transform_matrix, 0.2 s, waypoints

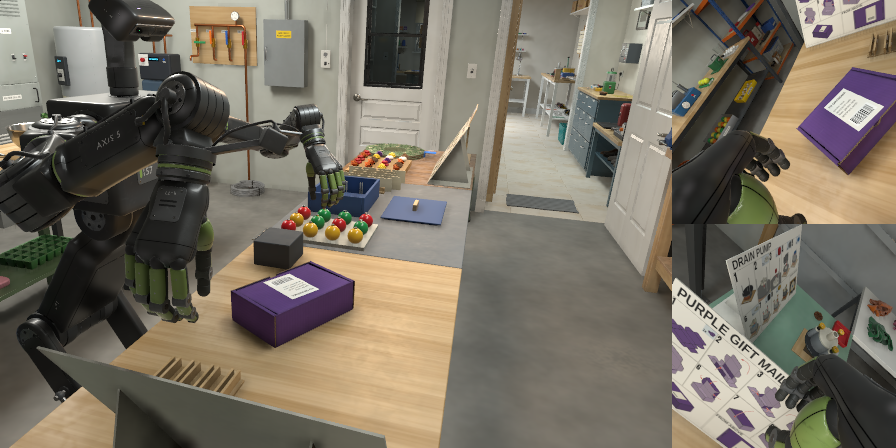R 524 -515 325, -1 24 -97, 9 -97 -24, 28, tips 15 25 125, 21 69 126, 4 68 126, -12 69 122, -28 71 109. L 413 225 224, 0 1 -100, -76 65 1, 51, tips 14 -14 125, 21 -80 126, 4 -80 126, -13 -81 121, -28 -83 110. Base. Camera 839 -970 617, -28 90 -34, 95 31 3
right matrix: 0.996 0.085 -0.014 0.524 0.086 -0.968 0.237 -0.515 0.007 -0.237 -0.971 0.325; gripper: 0.028; thumb: 0.015 0.025 0.125; index: 0.021 0.069 0.126; middle: 0.004 0.068 0.126; ring: -0.012 0.069 0.122; little: -0.028 0.071 0.109
left matrix: -0.649 -0.761 -0.002 0.413 -0.761 0.649 0.007 0.225 -0.004 0.006 -1.000 0.224; gripper: 0.051; thumb: 0.014 -0.014 0.125; index: 0.021 -0.080 0.126; middle: 0.004 -0.080 0.126; ring: -0.013 -0.081 0.121; little: -0.028 -0.083 0.110
base: 0.000 0.000 0.000

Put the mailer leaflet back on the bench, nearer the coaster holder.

right matrix: 0.995 0.097 -0.019 0.529 0.098 -0.965 0.242 -0.521 0.005 -0.242 -0.970 0.320; index: 0.021 0.068 0.126; middle: 0.004 0.068 0.125
left matrix: -0.649 -0.761 -0.005 0.418 -0.761 0.649 0.011 0.219 -0.005 0.010 -1.000 0.223; gripper: 0.052; thumb: 0.015 -0.014 0.125
base: 0.053 -0.048 -0.037
